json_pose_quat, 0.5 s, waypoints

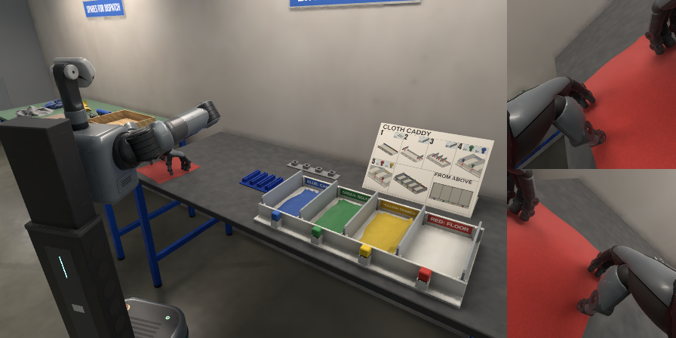R 539 -54 22, -1 0 -100, 89 -45 -1, 58, tips 17 9 124, 27 84 124, 6 84 124, -16 84 121. L 627 113 24, 0 0 -100, -88 47 0, 58, tips 17 -9 123, 27 -84 125, 6 -84 125, -16 -84 121. Base. Camera -814 -865 728, 87 26 -43, 27 -96 -4
{"right": {"position": [0.539, -0.054, 0.022], "rotation": [0.002, -0.852, -0.524, 0.004], "gripper": 0.058, "thumb": [0.017, 0.009, 0.124], "index": [0.027, 0.084, 0.124], "middle": [0.006, 0.084, 0.124], "ring": [-0.016, 0.084, 0.121]}, "left": {"position": [0.627, 0.113, 0.024], "rotation": [0.001, 0.516, -0.857, 0.000], "gripper": 0.058, "thumb": [0.017, -0.009, 0.123], "index": [0.027, -0.084, 0.125], "middle": [0.006, -0.084, 0.125], "ring": [-0.016, -0.084, 0.121]}, "base": [0.000, 0.000, 0.000]}

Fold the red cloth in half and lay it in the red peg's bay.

{"right": {"position": [0.539, -0.055, 0.012], "thumb": [0.017, 0.009, 0.123], "ring": [-0.016, 0.083, 0.121]}, "left": {"position": [0.627, 0.113, 0.012]}}
